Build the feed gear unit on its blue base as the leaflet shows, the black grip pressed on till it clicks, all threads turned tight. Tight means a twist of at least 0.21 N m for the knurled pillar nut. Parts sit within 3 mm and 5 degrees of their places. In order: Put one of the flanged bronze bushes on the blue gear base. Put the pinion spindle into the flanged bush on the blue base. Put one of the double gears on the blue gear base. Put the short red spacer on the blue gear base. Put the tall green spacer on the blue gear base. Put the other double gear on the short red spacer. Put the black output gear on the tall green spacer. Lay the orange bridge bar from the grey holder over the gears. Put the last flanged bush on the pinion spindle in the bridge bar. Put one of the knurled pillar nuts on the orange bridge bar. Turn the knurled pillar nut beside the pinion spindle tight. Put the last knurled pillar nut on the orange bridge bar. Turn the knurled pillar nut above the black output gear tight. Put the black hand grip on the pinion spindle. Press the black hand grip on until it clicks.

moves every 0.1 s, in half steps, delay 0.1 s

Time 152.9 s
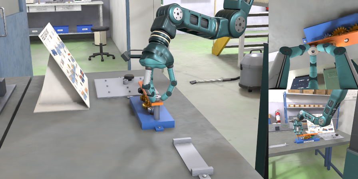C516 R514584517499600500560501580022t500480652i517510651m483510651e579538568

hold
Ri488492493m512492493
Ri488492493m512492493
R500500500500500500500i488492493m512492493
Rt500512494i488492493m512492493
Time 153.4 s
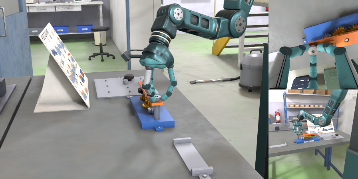C516 R515584517499600499561501579022t500480652i517510651m484509651e580538568

Ri488492493m512492493
Ri488491493m512492493
Rt500511495i488492494m511492494
R499498501500498500500t500505498i494496498m505496498
R497498500501494499500t500499500i500500501m500500501
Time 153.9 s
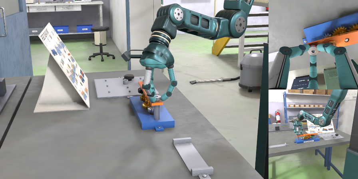C516 R515584517499600499560501580022t500480652i517510651m484509651e580538568

R497498500501482499500i501500500m499500500
R497500500500466500500t500499500i501501499m499501499
R499502501501444499500t500498500i501501499m499501499
R500500503501420499500i502501499
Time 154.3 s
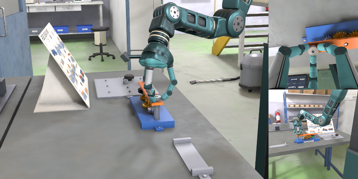C516 R514584517499600500538500593027t500478652i519511651m481511652e576536568

R499500501500404500500i501501500
R500500500500400500500t500499500
R500500500500402500500t500499500
R499500499500402500500m499501500
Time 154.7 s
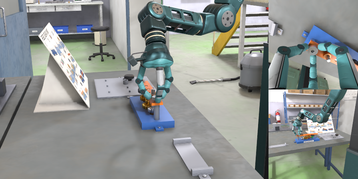C516 R514584517499600500466499594029t500477652i520511651m481511651e567531565

R499500499501410499500t500499500i501501501m498501501
R500498500501424499500t500499500
R500498500499448499500
R500500500499478499500t500499500i501501500m499501500
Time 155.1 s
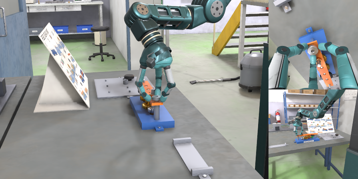C516 R514584517500600499420500560032t500475652i521512652m479512652e558523560

R500500500i501501500
hold
hold
R500500500501502501500t500502500i499499500m502499500
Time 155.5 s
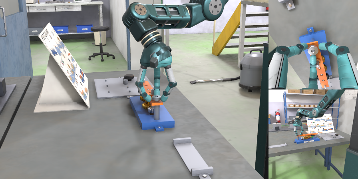C516 R514584517500600500420500560034t500475652i522513652m478513652e558522560

R500500500501504501500t500505500i497498500m504498500
R500500500500506500500
R500500500500510500500t500504500i497498500m504498500
R499500501500528500500t500501500i499499500m501500500
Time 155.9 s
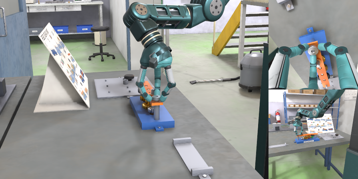C516 R514584517499600500423499563026t500479653i519511652m481511652e558523560

R499500501500550500500t500504499i496498499m505497498
R500500500500570500500t500506497i494497497m507496496
R500500500499586501500
R497500500499592501500t500507497i493496497m507496497
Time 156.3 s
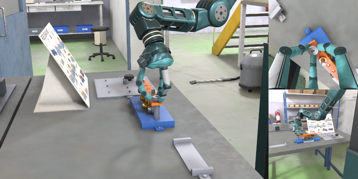C516 R514584517500600500472500596023t500479652i517510651m483510651e566530565

R499500499499592501500t500508496i492495496m508495496
R500500500499592501500t500509496i491495495m510494495
R499500501499590501500t500509496i490494495m511494495
R497500500500580500500t500511495i489493494m512493494
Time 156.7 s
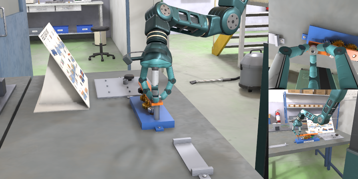C516 R514584517500600500538500592022t500480652i517510651m483510651e576536568

R497498500500566500500t500509496i491494495m510494495
R497498500499538501500t500511496i489493495m512493494
Rt500512495i487492493m514492493
hold
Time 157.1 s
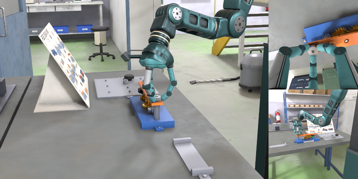C516 R514584517499600499559501581022t500481652i517510651m483510651e579538568

hold
R499500501500500500500
hold
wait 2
R497500500501496499500t500507497i492495496m508495496
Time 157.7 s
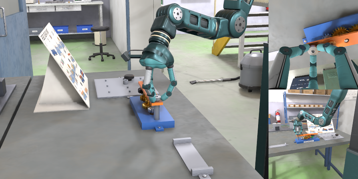C516 R515584517499600499559501580022t500481652i517510651m484509651e579538568

R497498500501492499500t500501499i499499499m502499499
R497498500500478500500t500499500i501500500m499500500
R497500500500458500500t500498500i501501500m499500500
R499500501501432499500t500498500i502501500m499500500
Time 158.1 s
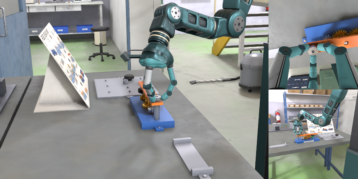C516 R514584517499600499545501589026t500479652i518511651m481511652e577537568

R500502503501410499500t500497500i502501500m499500499
R500502500501402499500i501500500
R500500500500400500500
R500498500499400499500
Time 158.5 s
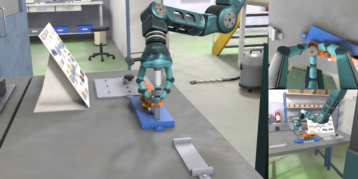C516 R514584517499600500477499597029t500476652i520511651m480511651e568532566

R501498499500404497500m499500500
R501500499501416499500t500499500i501501500
R501500499500432500500
R500498500500462500500i502501501m499501501
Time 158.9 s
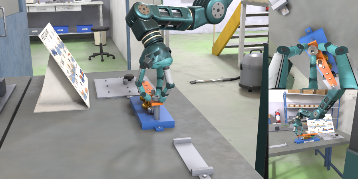C516 R514584517499600500421500562031t500475652i520512651m480512651e559523561

R500498500500488500500
Rm499501501
R500500500
Rt500502500i498499500m502499500
R500500500500502500500t500504500i496498500m504498500
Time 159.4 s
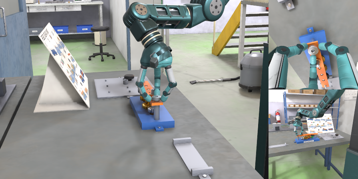C516 R514584517499600500420500560033t500475652i521512652m478512652e558522560

R500500500500504500500m504498500
R500500500500506500500t500504500i496498500m504498500
R499500501500510500500t500503499i496498498m505497498
R499500501500528500500t500506497i492495495m509495495
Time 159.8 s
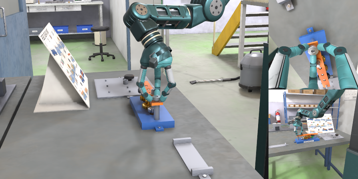C516 R514584517499600500422500563025t500479652i518510652m482511653e559523560

R499500501500550500500t500508496i490494494m511494494
R500500500500570500500i491495496
R500500500500584500500
R500500500499590501500m509494495
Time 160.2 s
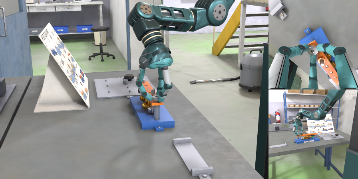C516 R514584517500600501455499589022t500479652i516509651m483510652e566530565

R500500500499592501500t500508497i492495496m510494495
R500500500500592500500
R500500500500590500500t500509496i490494495m512493494
R499500499499580501500t500511495i489493494m513492493
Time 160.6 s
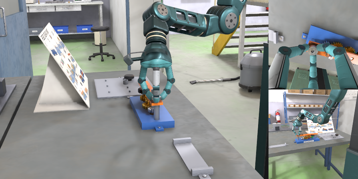C516 R514584517500600500523500597022t500480652i516509651m483510652e575536568

R499498499499564501500i488493493m514491492
R499498499499536501500m514491492
R499500499500512500500m514491492
R499498499500502500500
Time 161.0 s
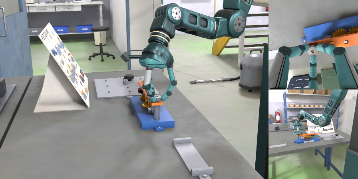C516 R514584517500600500558501581022t500480651i516509651m483510652e579537568

hold
Rt500508497i491495496m511493495
R499498499500496500500t500503499i497498499m504498499
R499498499500492500500t500499500i501500500m499500500
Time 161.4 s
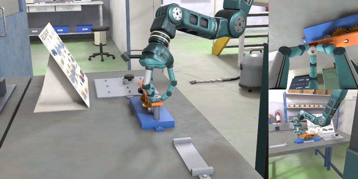C516 R514584517499600500559501581022t500480652i516509651m483510652e579538568

R499500499501478499500t500499500
R499500499501458499500t500498499i501501499m499501499
R500502500501434499500i501501499
R499500501500414500500t500498500
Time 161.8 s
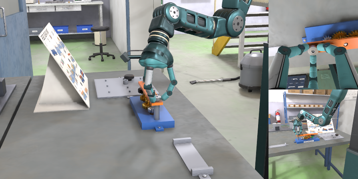C516 R514584517499600500538500592027t500478651i518510651m481511652e575536568

R500500500500404500500t500500501m499500500
R500500500500402500500
R500500500500404500500i501501501m499501500
R499500501501406499500t500499500i502501501
